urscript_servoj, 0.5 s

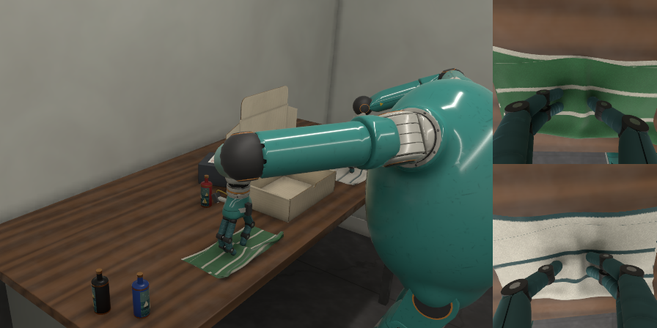R joints 36 88 -45 109 -98 71 -53, 367 -433 17, -1 -1 -100, -10 -100 1, 34, tips 0 -27 145, 12 24 146, -12 24 147. L joints 73 75 -83 116 -101 68 -36, 389 287 17, -1 1 -100, -8 -100 -1, 35, tips 0 27 145, 12 -25 146, -12 -24 146. Torso joints 474. Base. Camera -263 1205 704, 52 -76 -38, -82 -58 3
servoj([0.6275, 1.5306, -0.7854, 1.8995, -1.7157, 1.2379, -0.9177]) # right
rq_move(186) # right
set_thumb([0.000, -0.027, 0.145]) # right
set_index([0.012, 0.024, 0.146]) # right
set_middle([-0.012, 0.024, 0.147]) # right
servoj([1.2802, 1.3158, -1.4485, 2.0173, -1.7592, 1.1885, -0.6296]) # left
rq_move(185) # left
set_thumb([0.000, 0.027, 0.145]) # left
set_index([0.012, -0.025, 0.146]) # left
set_middle([-0.012, -0.024, 0.146]) # left
set_torso([0.474])
set_base([0.000, 0.000, 0.0000])

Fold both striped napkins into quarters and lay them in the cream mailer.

servoj([0.6265, 1.5281, -0.7881, 1.8991, -1.7224, 1.2370, -0.9149]) # right
rq_move(217) # right
set_thumb([0.000, -0.020, 0.145]) # right
set_index([0.012, 0.015, 0.146]) # right
set_middle([-0.012, 0.015, 0.146]) # right
servoj([1.2803, 1.3116, -1.4510, 2.0150, -1.7634, 1.1915, -0.6260]) # left
rq_move(212) # left
set_thumb([0.000, 0.021, 0.145]) # left
set_index([0.012, -0.018, 0.146]) # left
set_middle([-0.012, -0.016, 0.146]) # left
